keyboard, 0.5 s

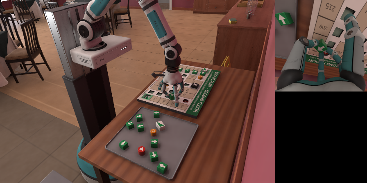R 138 615 873, 0 100 0, 92 0 39, 29, tips 0 -22 146, 90 -29 145, 13 19 146, -13 18 146, -89 -29 145. Base. Camera 689, -5 55 83, 100 9 0

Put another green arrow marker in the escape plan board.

> d25 w91 e32 x15 index -1 0 0
